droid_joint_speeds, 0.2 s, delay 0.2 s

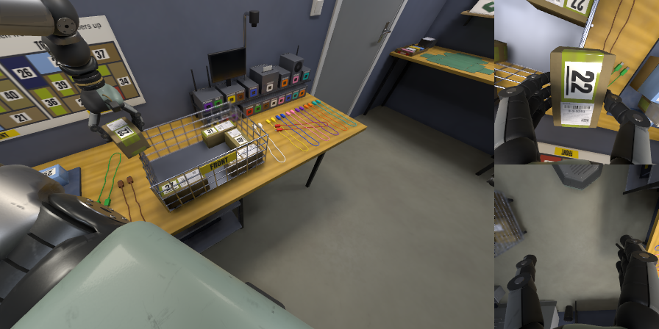R joints 165 39 -141 108 -84 51 75, 440 -305 394, -1 0 -100, 48 88 0, 126, tips 0 -75 145, 23 74 147, 0 74 147, -23 74 147. L joints 13 128 -26 102 -71 34 81, 334 614 256, 0 0 -100, -97 24 0, 72, tips 0 47 145, 23 -43 147, 0 -43 146, -23 -43 146. Torso joints 690. Base. Head 29 49. Camera 124 40 614, 58 32 -75, 48 -88 0

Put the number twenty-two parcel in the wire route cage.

[0.02, 0.00, 0.02, 0.03, -0.01, 0.01, 0.03, 0.00, 0.000, 0.000, 0.000, 0.000, 0.000, 0.000, 0.000, 0.000, 0.000, 0.000, 0.000, 0.000, 0.04, 0.00, -0.05, 0.00, 0.01, 0.00, -0.03, 0.55, 0.000, 0.000, 0.000, 0.000, 0.000, 0.000, 0.000, 0.000, 0.000, 0.000, 0.000, 0.000, 0.000, 0.155, -0.120, -0.40, 0.00, 0.00]
